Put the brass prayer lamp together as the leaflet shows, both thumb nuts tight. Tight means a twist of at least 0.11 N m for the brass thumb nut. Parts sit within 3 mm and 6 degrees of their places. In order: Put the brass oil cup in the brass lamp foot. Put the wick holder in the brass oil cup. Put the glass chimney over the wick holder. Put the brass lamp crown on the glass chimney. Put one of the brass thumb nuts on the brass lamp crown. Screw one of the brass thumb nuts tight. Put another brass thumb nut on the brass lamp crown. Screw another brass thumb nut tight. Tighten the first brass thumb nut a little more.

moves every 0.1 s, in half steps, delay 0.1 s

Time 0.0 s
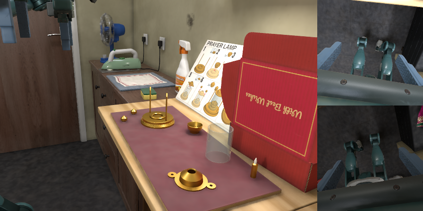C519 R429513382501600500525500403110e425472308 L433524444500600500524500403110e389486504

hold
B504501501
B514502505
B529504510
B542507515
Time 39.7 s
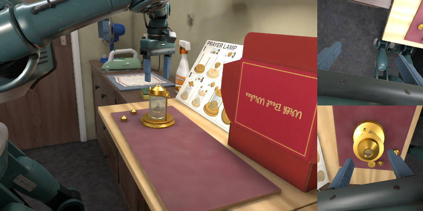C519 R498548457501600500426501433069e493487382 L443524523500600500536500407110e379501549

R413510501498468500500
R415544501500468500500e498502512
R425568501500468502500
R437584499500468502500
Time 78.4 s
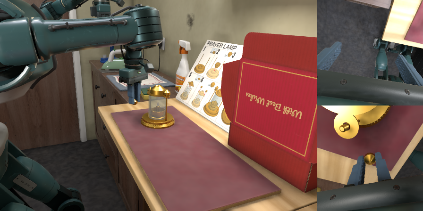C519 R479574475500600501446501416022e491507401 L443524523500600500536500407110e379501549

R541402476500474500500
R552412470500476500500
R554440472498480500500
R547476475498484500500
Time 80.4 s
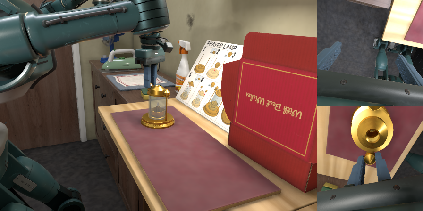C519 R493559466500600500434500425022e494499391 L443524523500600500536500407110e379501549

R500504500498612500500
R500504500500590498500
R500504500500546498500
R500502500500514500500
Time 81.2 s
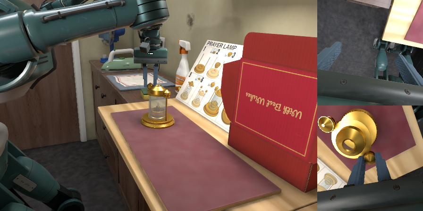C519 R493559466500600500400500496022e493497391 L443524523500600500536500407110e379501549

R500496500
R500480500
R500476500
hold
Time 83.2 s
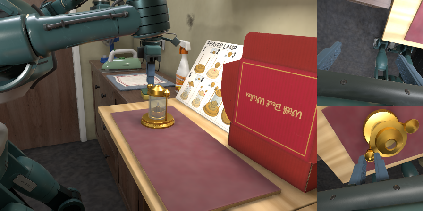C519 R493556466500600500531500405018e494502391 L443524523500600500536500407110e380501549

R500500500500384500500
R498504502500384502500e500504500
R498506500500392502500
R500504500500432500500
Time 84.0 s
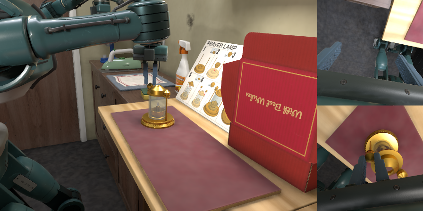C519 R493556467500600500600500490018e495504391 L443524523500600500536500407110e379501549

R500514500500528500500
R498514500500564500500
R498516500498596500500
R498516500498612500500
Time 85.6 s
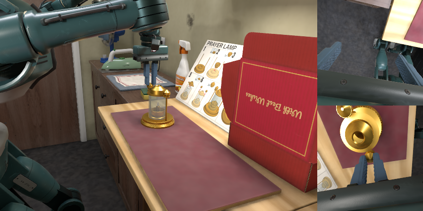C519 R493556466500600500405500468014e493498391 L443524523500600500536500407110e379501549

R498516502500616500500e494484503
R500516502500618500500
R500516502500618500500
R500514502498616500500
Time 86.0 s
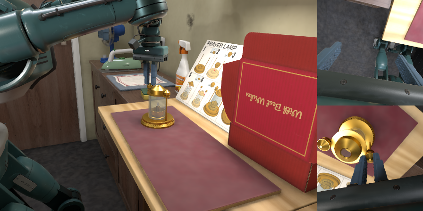C519 R493556466500600500413500548014e492494391 L443524523500600500536500407110e379501549

R500514502498616500500
R500514502498618500500
R500514502500618500500
R500514502500616500500
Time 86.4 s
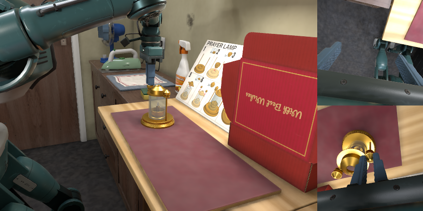C519 R493556466500600500477500597014e491491392 L443524523500600500536500407110e379501549

R500514502498616500500
R500514500498616500500e487478510
R500514500498616500500
R500514500498618500500
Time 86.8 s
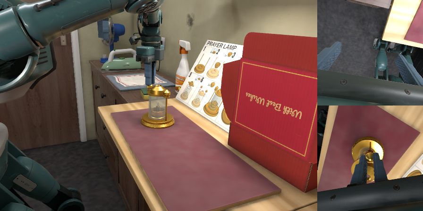C519 R493557467500600500556500583014e489487393 L443524523500600500536500407110e380501549

R500514500498610500500
R500514500500570500500
R500514500500528500500
hold
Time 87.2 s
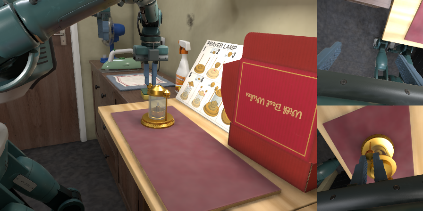C519 R493557467500600500597500526014e486482394 L443524523500600500536500407110e380501549

hold
R500504500498500500510
R500496500498500500504
R500494500500498500500
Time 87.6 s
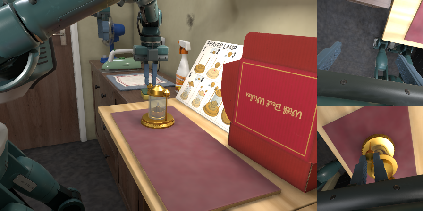C519 R493557467500600500597500523019e486482394 L443524523500600500536500407110e380501549

R500494500500488500500
R500500500500450500500
R500502500500410500500
R500500500500392502500
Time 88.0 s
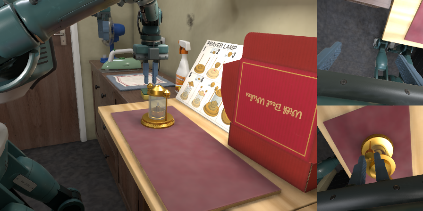C519 R493556467500600500592500538018e487483394 L443524523500600500536500407110e380501549

R500500500500386502500
R500500500502386500500
R500502500502384500500
R500500500500386500500
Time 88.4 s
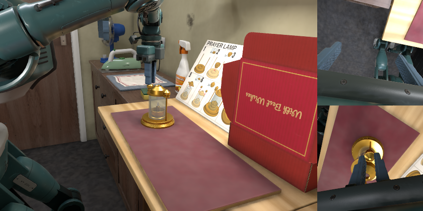C519 R493556467500600500536500593018e490488393 L443524523500600500536500407110e380501549

R500500500500386500500
R500500500500386502500
R500502500500384502500
R500502500502386500500e506512497
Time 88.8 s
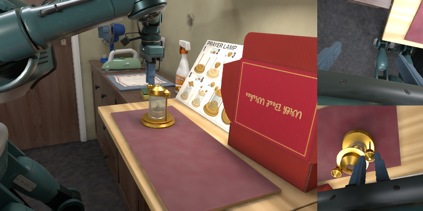C519 R493556467500600500456500590018e491492392 L443524523500600500536500407110e380501549

R500500500502386500500
R500500500500384500500
R500502500500384502500
R500500500500386502500
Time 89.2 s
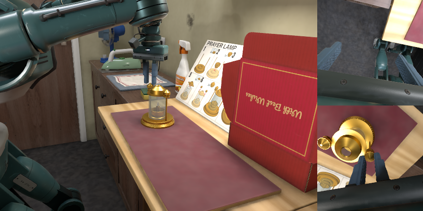C519 R493556467500600500404500528018e493495392 L443524523500600500536500407110e379501549

R500500500502386502500
R500500500502384500500
R500500500500384500500
R500502500500386500500
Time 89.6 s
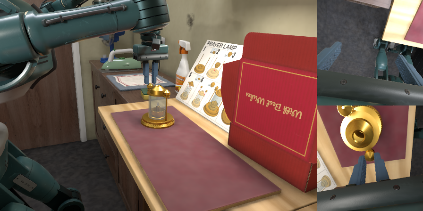C519 R493556467500600500415500447018e494499391 L443524523500600500536500407110e379501549

R500500500500386500500
R500500500500386500500e500504502
R500500500500386502500
R500500500500386502500
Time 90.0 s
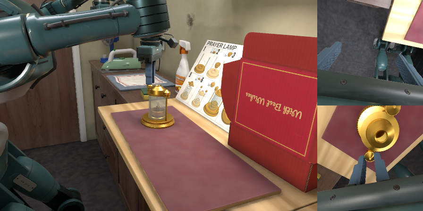C519 R493556467500600500481500402018e494501391 L443524523500600500536500407110e379501549

R500502500500384502500
R500500500500384500500
R500500500502384500500
R500504500502384502500
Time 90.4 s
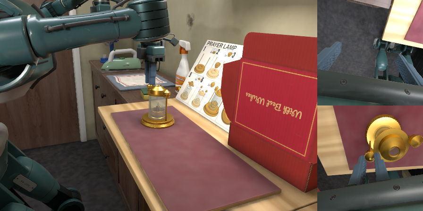C519 R493556467500600500560500420018e494503391 L443524523500600500536500407110e379501549

R500506500500394502500
R500504502500432500500
R498502500500474498500
hold
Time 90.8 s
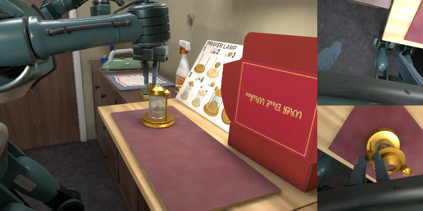C519 R493557467500600500597500478018e495505391 L443524523500600500536500407110e379501549

R500500500500500500500
hold
hold
R498508500500500500493
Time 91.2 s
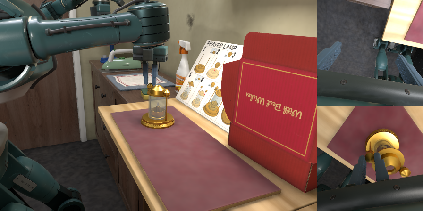C519 R493557467500600500598500480018e495505391 L443524523500600500536500407110e379501549

R498514500500508500500
R498516500498544500500
R498518498498586502500e500496498
R498516498498610502500
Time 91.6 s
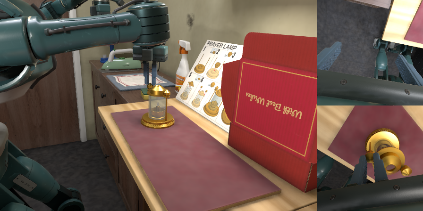C519 R493557467501600500595499468015e495505391 L443524523500600500536500407110e379501549

R498516500498616502500
R498516500498616500500
R498516500500616500500
R496516501500618500500
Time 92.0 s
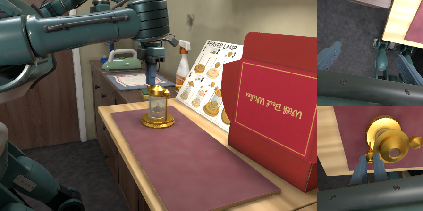C519 R493557467500600500543500410014e494503391 L443524523500600500536500407110e379501549

R496516501500616502500
R496516501498616502500
R496516503498618502500
R496516503498616500500
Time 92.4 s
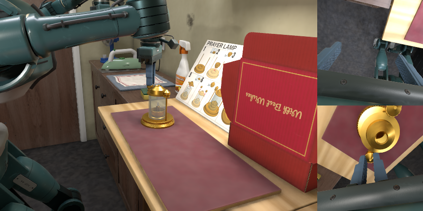C519 R493557466500600500461500408014e494501391 L443524523500600500536500407110e379501549

R496516503500616500500e498490500
R498516502500616500500e498490500
R498516502500616500500e498492500
R498516502500616500500e497490505
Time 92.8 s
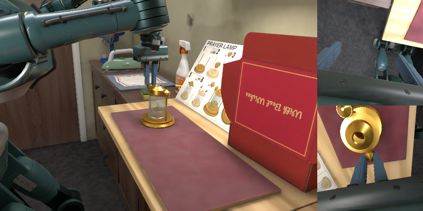C519 R493557466500600500406500467014e494499391 L443524523500600500536500407110e379501549

R499516504500616500500e496492503
R499516504500618500500e497492505
R501516504500616500500
R501516504500618500500
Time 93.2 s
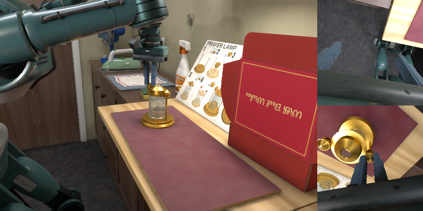C519 R493557466500600500412500547014e493496391 L443524523500600500536500407110e380501549

R500516502498618500500
R500516502498616500500
R500516502498616500500
R500516502500616498500
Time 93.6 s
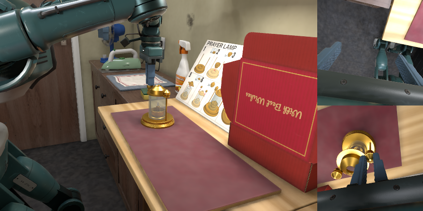C519 R493557466500600500476500597014e492493392 L443524523500600500536500407110e379501549

R502516502498618498500
R502516502498618500500e489482508
R502514500498618500500
R500514500500616500500
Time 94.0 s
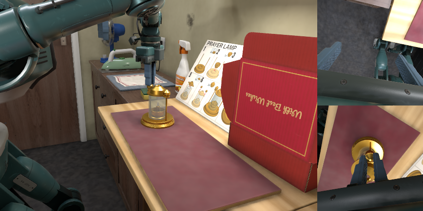C519 R493557467500600500557500583014e490489393 L443524523500600500536500407110e379501549

R500514500498608500500
R500514500498570500500
hold
hold
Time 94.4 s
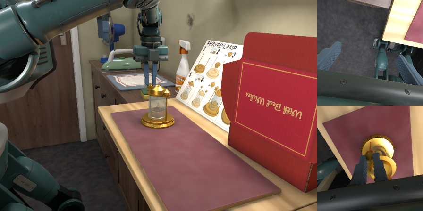C519 R493557467500600500596500527014e488485394 L443524523500600500536500407110e380501549

hold
R500504500500500500510
R500496500500500500504
R500496500500498500500
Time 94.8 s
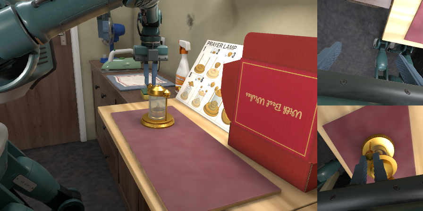C519 R493557467500600500597500525019e488484394 L443524523500600500536500407110e380501549

R500494500500490500500
R500498500500452500500
R500502500500410502500
R502502500500390502500
